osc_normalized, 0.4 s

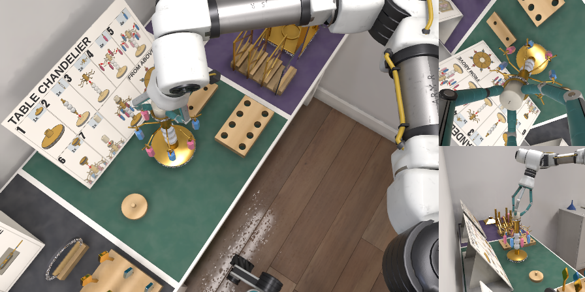R 544 -303 281, 34 -6 -94, -30 94 -17, 33, tips 0 -22 199, 20 12 199, -21 12 199. Base. Camera 227 -51 1078, 19 -28 -94, -84 -54 -1

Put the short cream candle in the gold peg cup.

[0.005, 0.001, 0.002, 0.000, 0.000, 0.000, 0.67, 0.000, -0.104, 0.028, 0.121, 0.072, 0.043, -0.135, 0.078, 0.055, 0.000, 0.000, 0.000]
